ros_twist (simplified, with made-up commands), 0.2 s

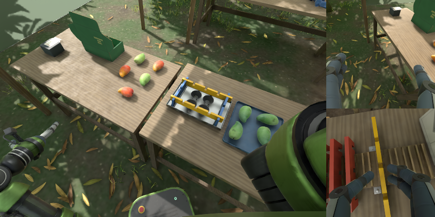R 89 -969 96, -39 -34 -86, -66 75 0, 25, tips 0 -21 145, 12 21 147, -12 20 147. L 471 384 245, 77 28 -57, 34 -94 0, 126, tips 0 75 145, 12 -74 147, -12 -74 147. Base. Head -16 57. Camera 99 -22 808, 53 -15 -84, -27 -96 0

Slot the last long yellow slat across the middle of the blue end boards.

right_twist: {linear: {x: -0.004, y: -0.003, z: -0.019}, angular: {x: -0.09, y: 0.10, z: 0.17}}
right_gripper: {position: 0.025}
right_thumb: {thumb_x: 0.000, thumb_y: 0.000, thumb_z: 0.000}
right_index: {index_x: 0.000, index_y: 0.000, index_z: 0.000}
right_middle: {middle_x: 0.000, middle_y: 0.000, middle_z: 0.000}
left_twist: {linear: {x: 0.000, y: 0.000, z: 0.000}, angular: {x: 0.00, y: 0.00, z: 0.00}}
left_gripper: {position: 0.126}
left_thumb: {thumb_x: 0.000, thumb_y: 0.000, thumb_z: 0.000}
left_index: {index_x: 0.000, index_y: 0.000, index_z: 0.000}
left_middle: {middle_x: 0.000, middle_y: 0.000, middle_z: 0.000}
cmd_vel: {linear: {x: 0.000, y: 0.000}, angular: {z: 0.00}}
head: {pan: 0.00, tilt: 0.00}
